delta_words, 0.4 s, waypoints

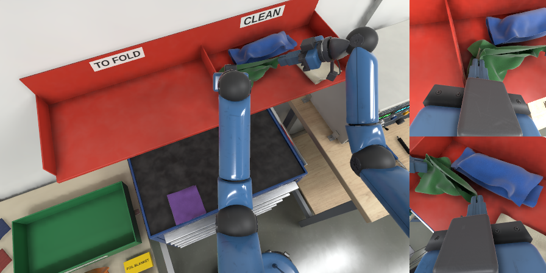R 246 621 583, -69 64 33, 44 0 90, 2. L 61 621 512, 1 71 70, 100 0 -1, 2. Base. Camera 991, -2 90 44, 100 2 0

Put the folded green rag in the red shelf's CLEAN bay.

R left 1 down 1 away 1 tipaway 0 close 1 L left 3 down 5 away 2 tipaway 0 close 1 B500500500
